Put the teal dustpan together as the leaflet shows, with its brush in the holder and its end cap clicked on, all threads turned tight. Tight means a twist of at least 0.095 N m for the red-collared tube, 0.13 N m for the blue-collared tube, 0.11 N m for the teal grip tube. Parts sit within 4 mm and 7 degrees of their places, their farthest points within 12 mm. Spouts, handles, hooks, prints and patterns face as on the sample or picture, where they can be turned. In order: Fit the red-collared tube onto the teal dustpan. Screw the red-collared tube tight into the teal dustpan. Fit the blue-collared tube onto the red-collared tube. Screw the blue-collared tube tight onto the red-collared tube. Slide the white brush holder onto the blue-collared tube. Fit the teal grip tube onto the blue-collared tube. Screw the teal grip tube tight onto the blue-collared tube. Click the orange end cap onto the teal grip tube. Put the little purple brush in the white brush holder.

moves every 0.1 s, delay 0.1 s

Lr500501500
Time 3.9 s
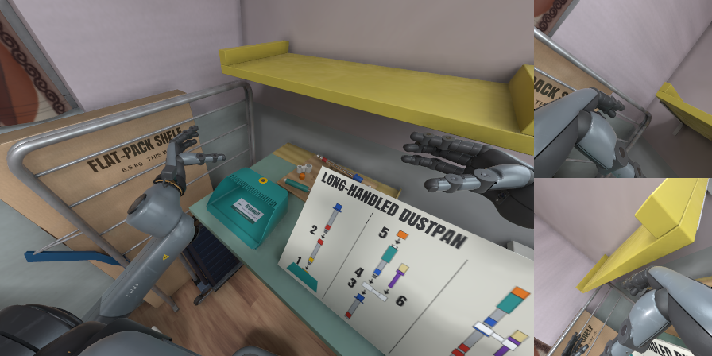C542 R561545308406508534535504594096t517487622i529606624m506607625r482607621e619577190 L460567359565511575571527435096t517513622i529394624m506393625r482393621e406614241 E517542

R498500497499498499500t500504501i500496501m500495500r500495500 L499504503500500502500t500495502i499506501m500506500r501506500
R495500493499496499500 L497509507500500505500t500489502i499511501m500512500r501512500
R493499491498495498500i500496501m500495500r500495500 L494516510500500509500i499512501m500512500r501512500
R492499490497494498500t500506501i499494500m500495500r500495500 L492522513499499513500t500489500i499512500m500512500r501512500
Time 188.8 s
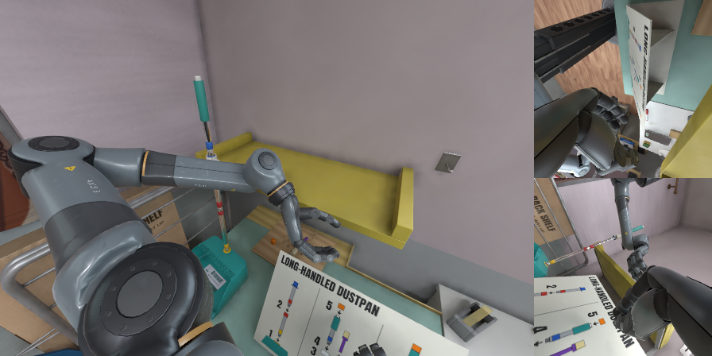C531 R545622280507553585454426549000t515538623i524549624m506550624r487551621e612572175 L538584322596524484529426561042t517483623i526424625m506424624r485424621e417537319 E550531

Ri500502500
Ri500502500
Ri500502500
Ri500502500
Ri500502500 L497503499497499501500
Ri500502500 L493508497493497503500
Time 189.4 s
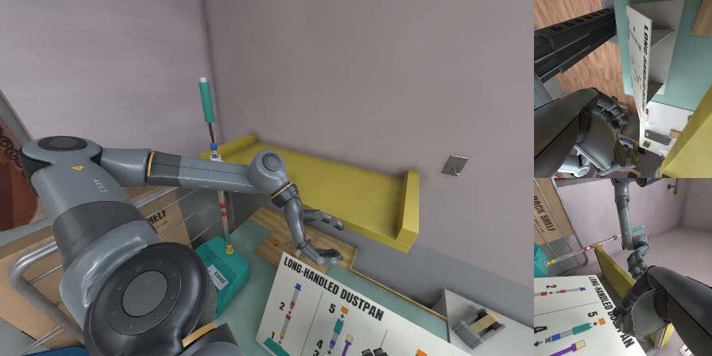C531 R546622279507553585454426550000t515538623i524549624m506550624r487551621e612572174 L538584322596524483529427562042t517483623i526424625m506424624r485424621e417538319 E550531

Ri500502500 L487515495488495505500
Ri500502500 L481521495482493507500
Ri500502500 L478525496479491509500
Ri500502500 L476527498478490510500
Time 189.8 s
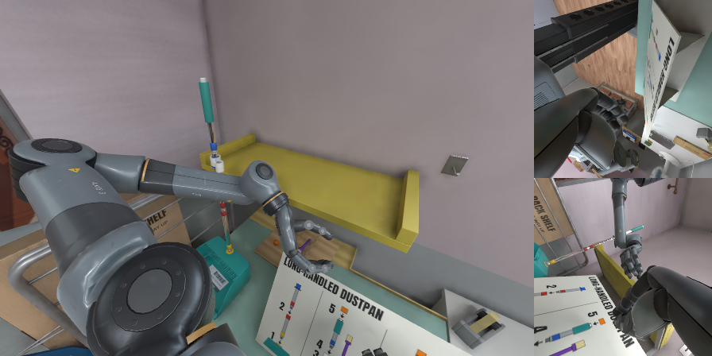C531 R546622279507553585454426550000t515538623i524549624m506550624r487551621e612572174 L530593320594530486528448581042t517483623i526424625m506424624r485424621e415538316 E550531

Ri500502500 L474526499478490511500
Ri500502500 L474525500479489512500
Ri500502500 L474525500479488512500
Ri500502500 L474524500480487512500
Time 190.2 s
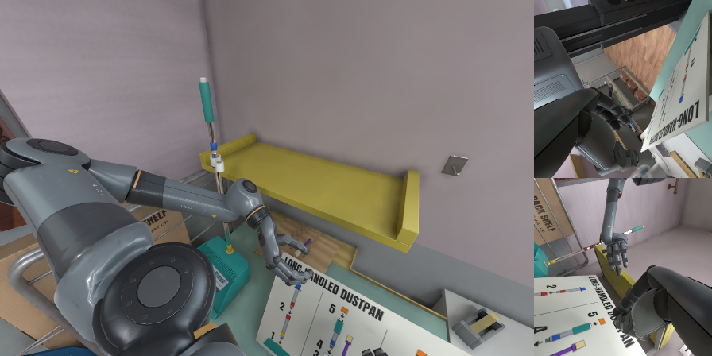C531 R546622279507553585454426550000t515538623i524549624m506550624r487551621e612572174 L520603320591541490521477595042t517483623i526424625m506424624r485424621e414537314 E550531

Ri500502500 L475523502481487513500
Ri500502500 L475523502482486513500e502490498
Rt501504499i500502500 L476522503483485514500
Ri500502500 L477521504484485514500
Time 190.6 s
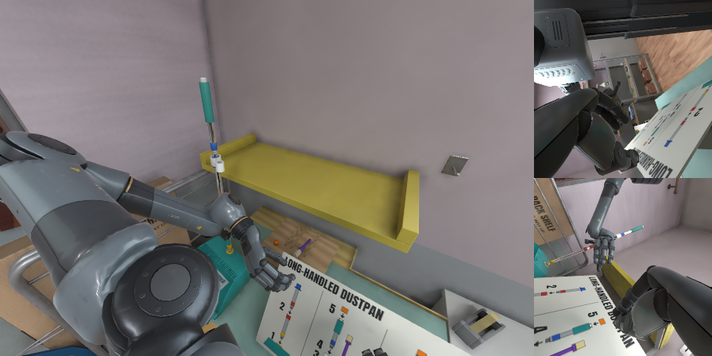C531 R546622279507553585454426550000t515538623i524549624m506550624r487551621e612572174 L508615321582557495498511599042t517483623i526424625m506424624r485424621e414533312 E550531

Ri500502500 L477520505485484515500e502492499
Ri500502500 L477519507486483515500
Ri500502500m500499500 L478518509486483515500
Ri500502500 L479518511487483516500
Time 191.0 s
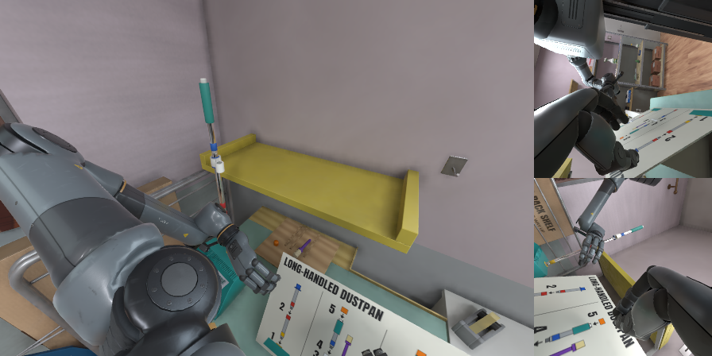C531 R546622279507552585454426550000t515538623i524549624m506550624r487551621e612572174 L497625324567574499469530590042t517483623i526424625m506424624r485424621e414531312 E550531

Ri500502500 L480517512488483516500
Ri500502500 L480516514488482515500
Ri500502500 L480515516489481515500
Ri500502500 L481514516489481515500
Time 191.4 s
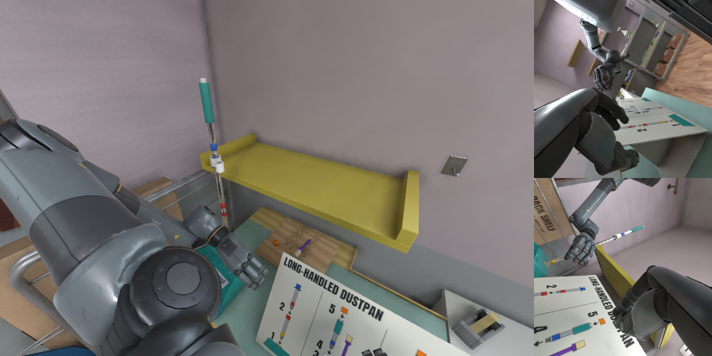C531 R546622279507553585454426550000t515538623i524549624m506550624r487551621e612572174 L488632330548588500439534571042t517483623i526424625m506424624r485424621e415530312 E550531

Ri500502500 L483512517490480515500
Rt501503499i500502500 L484511518492480515500
Ri500502500 L485509518493480516500
Ri500502500 L487507518494479516500
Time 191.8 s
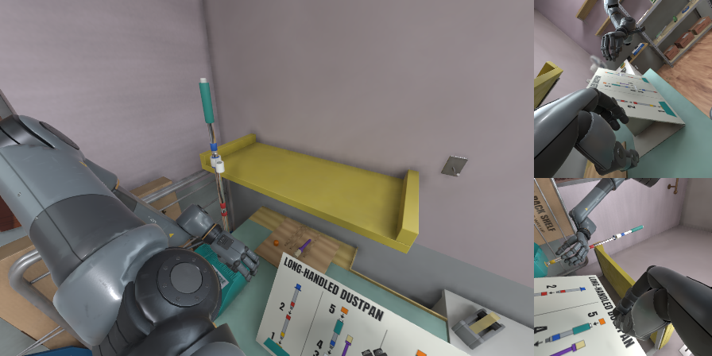C531 R546622279507553585454426550000t515538623i524549624m506550624r487551621e612572174 L480638338527596499414524544042t517483623i526424625m506424624r485424621e416528311 E550531

Ri500502500 L489505518495479515500
Ri500502500 L490502517497479515500
Ri500502500 L492500517499478515500
Ri500502500 L496499516501478515500
